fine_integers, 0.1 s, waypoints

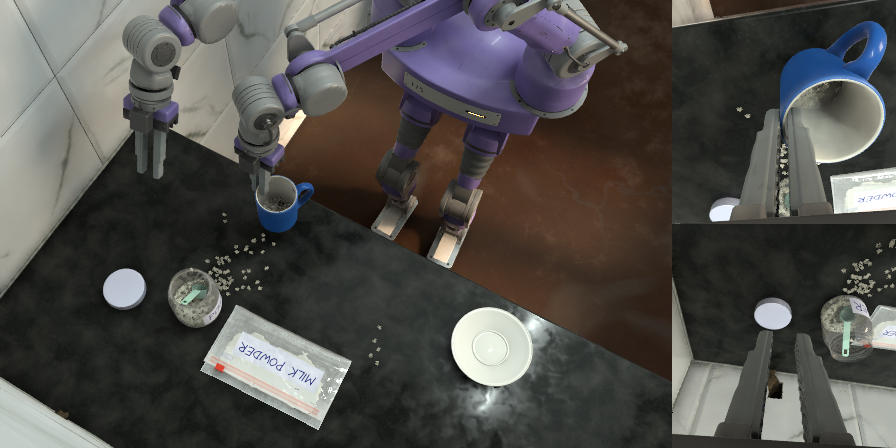R 634 -354 217, 43 6 -90, -13 99 0, 19. L 529 -204 115, 11 -1 -99, 5 100 0, 5. Camera 1043 224 1346, -38 -20 -90, -49 87 1
63403,-35433,21682,-1739,26838,451,1911,52921,-20403,11489,700,30311,-79,517

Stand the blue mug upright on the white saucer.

63375,-35396,21688,-1728,26721,436,1911,52982,-18819,11789,697,30373,-20,0
